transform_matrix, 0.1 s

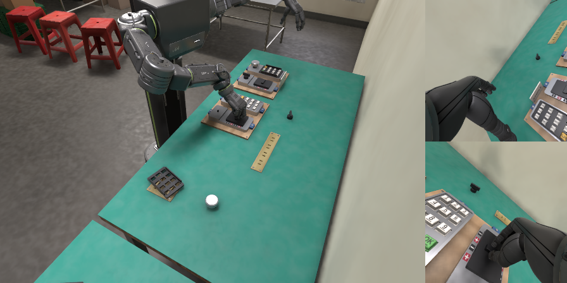R 442 2 47, 2 4 -100, 97 24 3, 6, tips 9 28 104, 14 46 105, 3 47 105, -8 36 47, -18 35 43. L 326 466 264, 0 0 -100, -100 0 0, 81, tips 13 10 103, 18 -89 104, 3 -90 105, -11 -90 102, -24 -88 86. Base. Camera 985 -664 763, -50 48 -72, 69 73 0
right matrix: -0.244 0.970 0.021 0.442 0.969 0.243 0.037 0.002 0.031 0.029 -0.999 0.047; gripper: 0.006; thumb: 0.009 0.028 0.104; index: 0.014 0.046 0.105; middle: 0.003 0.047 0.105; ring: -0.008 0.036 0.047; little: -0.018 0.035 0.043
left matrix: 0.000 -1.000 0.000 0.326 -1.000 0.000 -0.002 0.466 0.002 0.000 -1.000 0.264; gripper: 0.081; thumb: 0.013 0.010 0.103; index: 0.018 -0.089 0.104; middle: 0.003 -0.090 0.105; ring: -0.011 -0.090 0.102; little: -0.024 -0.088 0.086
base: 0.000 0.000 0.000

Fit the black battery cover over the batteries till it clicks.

right matrix: -0.240 0.971 0.018 0.443 0.970 0.239 0.033 -0.001 0.028 0.025 -0.999 0.047; thumb: 0.009 0.027 0.104; index: 0.014 0.047 0.105; middle: 0.001 0.048 0.105; ring: -0.008 0.035 0.047
left matrix: 0.000 -1.000 -0.002 0.328 -1.000 0.000 -0.002 0.465 0.002 0.002 -1.000 0.264
